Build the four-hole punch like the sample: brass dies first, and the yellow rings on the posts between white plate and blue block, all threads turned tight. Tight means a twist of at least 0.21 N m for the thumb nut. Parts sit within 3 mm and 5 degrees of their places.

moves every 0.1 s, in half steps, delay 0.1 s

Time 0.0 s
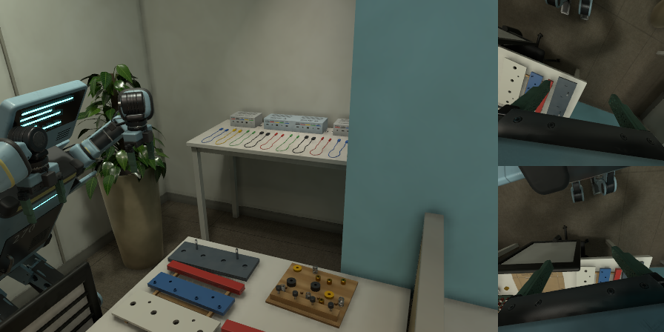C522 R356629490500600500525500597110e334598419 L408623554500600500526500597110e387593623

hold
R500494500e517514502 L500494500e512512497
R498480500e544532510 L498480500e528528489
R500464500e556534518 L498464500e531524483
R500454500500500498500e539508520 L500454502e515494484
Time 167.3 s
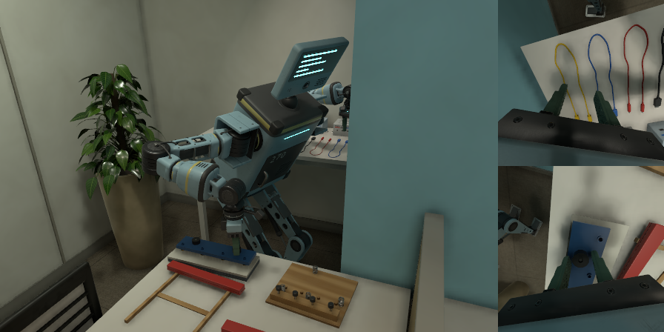C522 R487688517500600500512500401039e421615553 L631659731500600500440500580050e571622775

R500500500500388500500
R500500500500388500500e500502500
R500500500500386500500
R500500500500386500500
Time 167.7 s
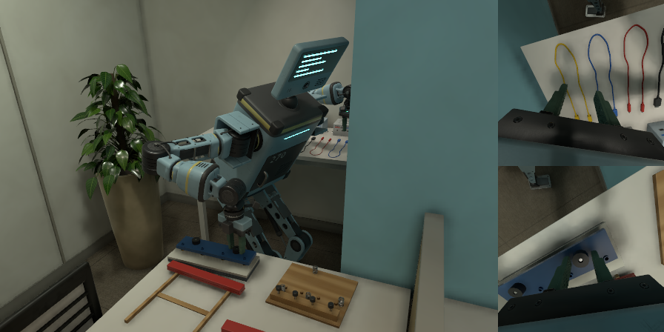C522 R487688518500600500582500443039e421615554 L631659731500600500440500580050e571622775

R500500500500388500500
R500498500500388500500e500502500
R500500500500388500500
R500500500498388500500
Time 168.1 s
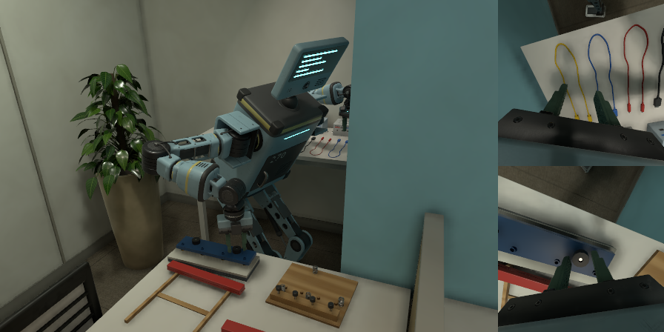C522 R487688518500600500597500525039e421615554 L631659731500600500440500580050e571622775

R500500500498398500500
R500500500500438500500
hold
hold
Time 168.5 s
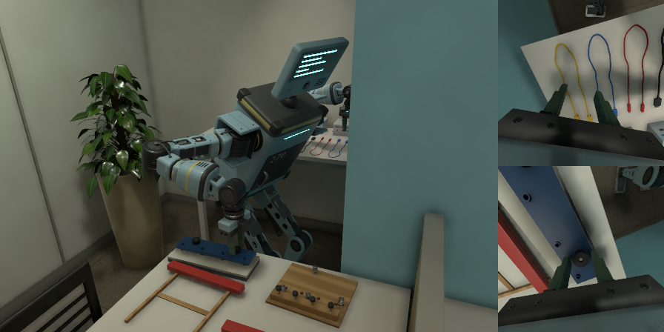C522 R487688518500600500558500581039e421614554 L631659731500600500440500580050e571622775

R500500500500508500479e500508500
R500500500500548500500e500508500
R500500500500590500500
R500500500500610500500
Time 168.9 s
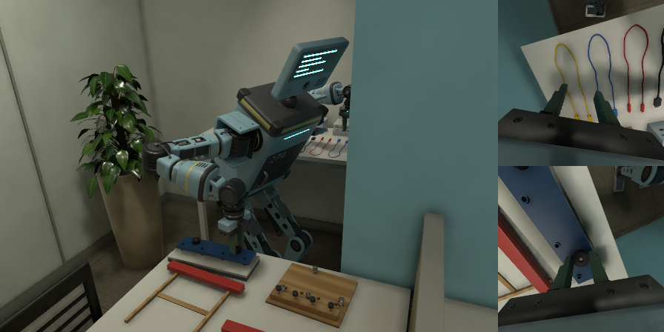C522 R487688517500600500569500572028e421615554 L631659731500600500440500580050e571622775

R500500500500612500500
R500500500500612500500e498506500
R500500500500614500500
R500500500500614500500
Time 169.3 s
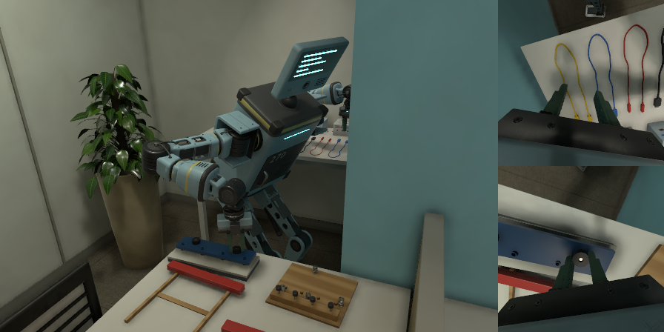C522 R487688517500600500600500497028e421615554 L631659731500600500440500580050e571622775

R500500500502612500500
R500500500502612500500e500506500
R502500500500614500500
R502500500500612500500
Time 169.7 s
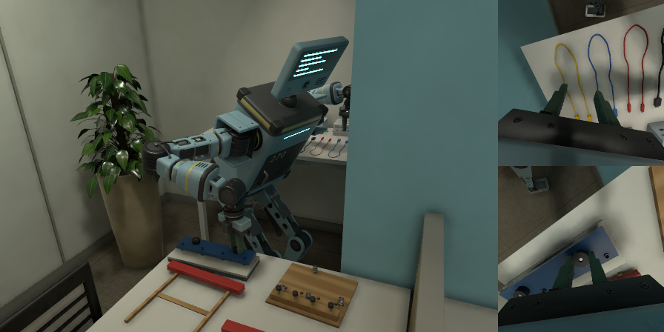C522 R487688517500600500563500422028e421615554 L631659731500600500440500580050e571622775

R502500500500612500500
R502500500500614500500e498504500
R502500500500614498500
R502500500500612498500
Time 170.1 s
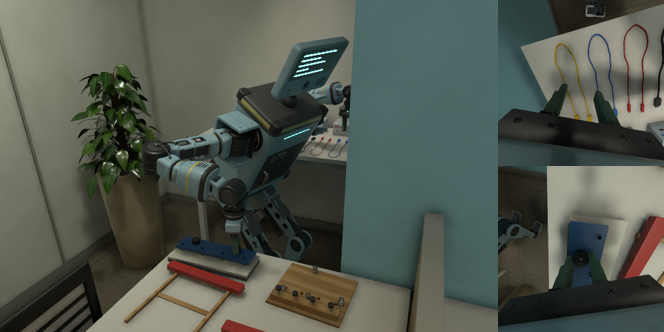C522 R487688518500600500482500402028e421615554 L631659731500600500440500580050e571622775

R501500498500612500500
R501500498500612500500e498504500
R501500498500614500500
R501500498500614500500
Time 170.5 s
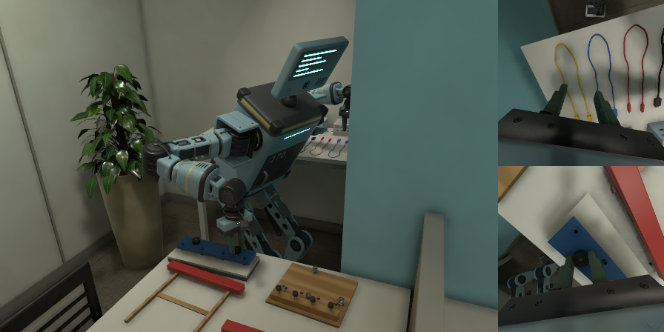C522 R487688518500600500414500449027e421616554 L631659731500600500440500580050e571622775

R501500498498612500500
R501500498498612500500e498504500
R500500498500614500500
R500500498500614500500
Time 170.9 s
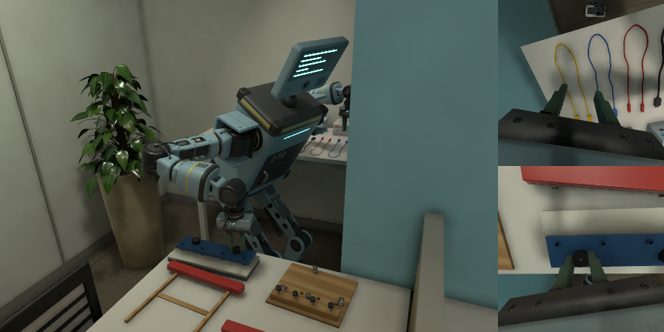C522 R487688518500600500405500531027e421616554 L631659731500600500440500580050e571622775

R500500498500612500500
R500500498500612500500e500504500
R500500498500612500500
R500500498500610500511
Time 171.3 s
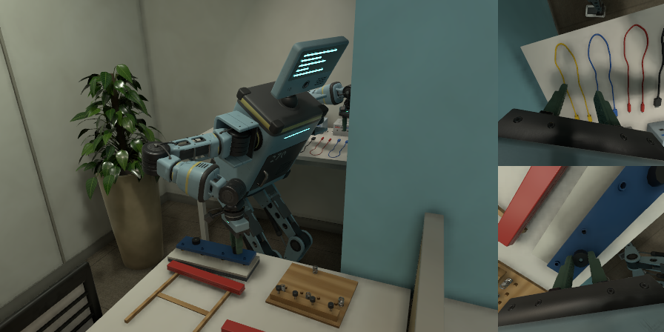C522 R487688518500600500461500592027e421616554 L631659731500600500440500580050e571622775

R500500498500546500500
R500500500500456500500e500504500
R500500502500406500500
R500500500500392500500
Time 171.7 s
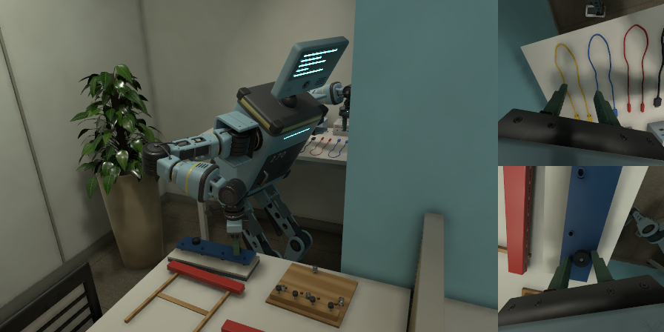C522 R487688517500600500489500599038e421616554 L631659731500600500440500580050e571622775

R500502500500390500500
R500500500500392500500e500504500
R500500500500392500500
R500500500500390500500
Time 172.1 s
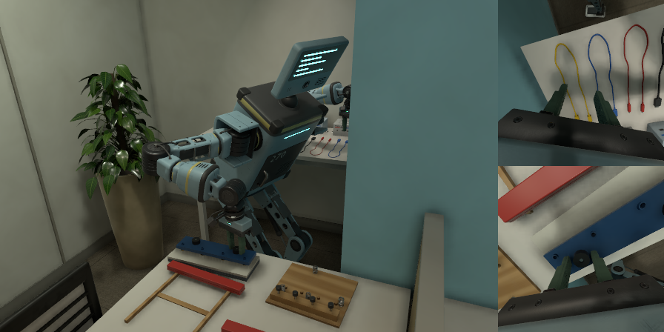C522 R487688518500600500420500560038e421616554 L631659731500600500440500580050e571622775

R500500500500390500500
R500500500500392500500e500502500
R500500500500392500500
R500500500500390500500
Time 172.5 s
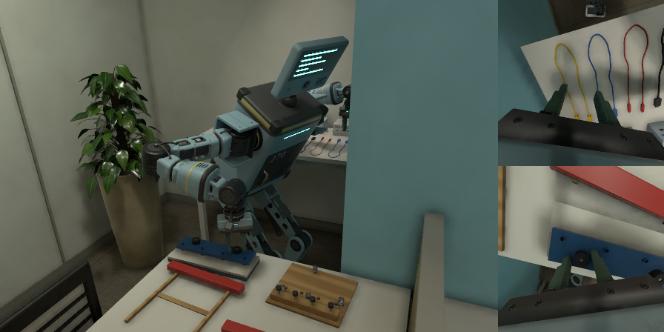C522 R487688517500600500402500482038e421616553 L631659731500600500440500580050e571622775

R500500500500390500500
R500500500500392500500e500502500
R500500500500392500500
R500500500500390500500
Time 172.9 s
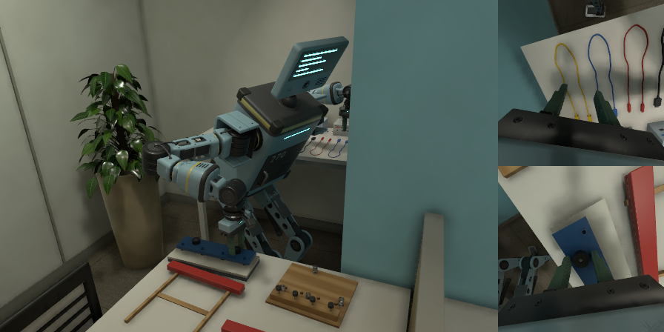C522 R487688517500600500439500421038e421615553 L631659731500600500440500580050e571622775

R500500500500390500500e500502500
R500500500500392500500
R500500500500392500500
R500500500500390500500
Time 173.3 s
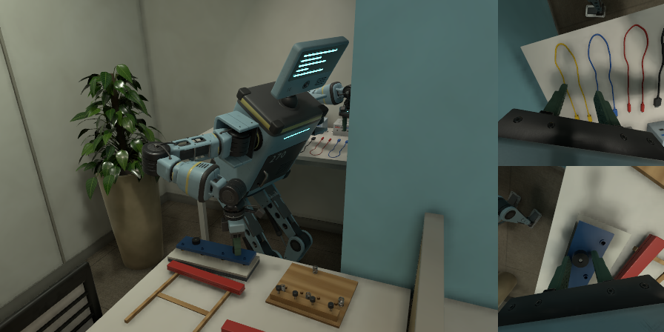C522 R487688517500600500527500404038e421615553 L631659731500600500440500580050e571622775

R500500500500392500500e497502503
R500500500500392500500
R500500500500390500500
R500500500500392500500
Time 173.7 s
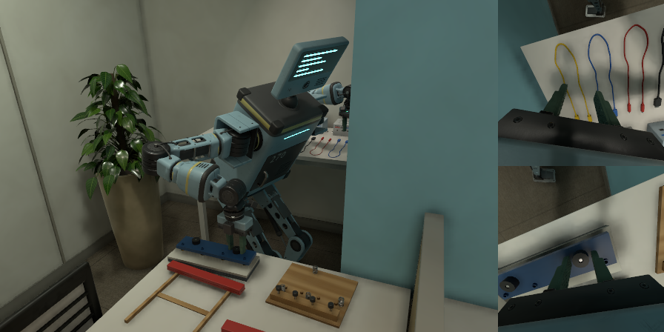C522 R487688517500600500589500454038e421615553 L631659731500600500440500580050e571622775

R500500500500424500500
R500500500500468500500
R500500500
hold
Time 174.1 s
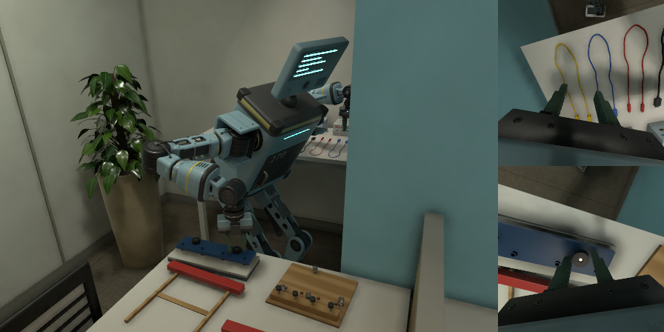C522 R487688517500600500600500508038e421614553 L631659731500600500440500580050e571622775

R500500500500502500479
R500500500500534500500e500508500
R500500500500578500500
R500500500500602500500
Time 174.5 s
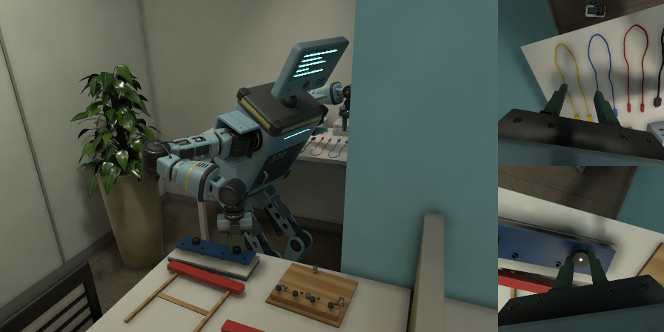C522 R487688517500600500600500498027e421615553 L631659731500600500440500580050e571622775

R500500500500606500500
R500500500500608500500e500504500
R502500500500608500500
R502500500500608500500
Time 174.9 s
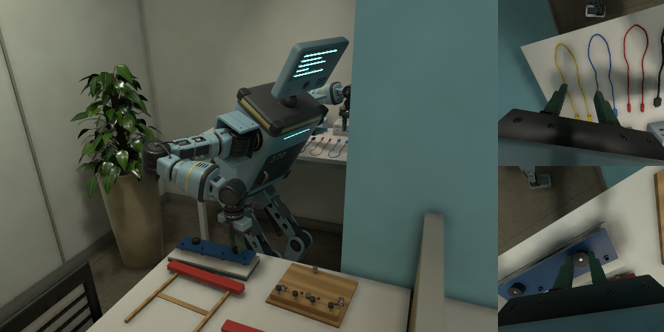C522 R487688517500600500576500435027e421615553 L631659731500600500440500580050e571622775

R502500500500608498500
R502500500500608498500e497506503
R502500500500610498500
R502500500500608498500
